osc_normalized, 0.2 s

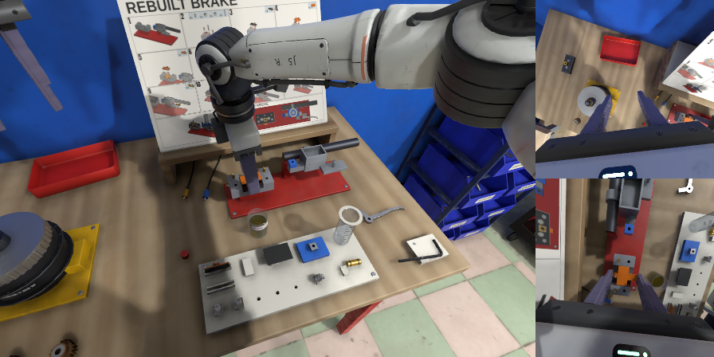R 517 38 78, 3 -9 -100, -96 -28 0, 55. L 455 341 286, 18 18 -97, 70 -71 0, 60. Base. Head 0 48. Camera 149 0 481, 67 0 -74, 0 -100 0

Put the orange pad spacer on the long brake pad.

[0.002, 0.006, -0.017, 0.040, 0.014, -0.001, 0.29, 0.000, 0.000, 0.000, 0.000, 0.000, 0.000, 0.07, 0.000, 0.000, 0.000, 0.000, 0.000]
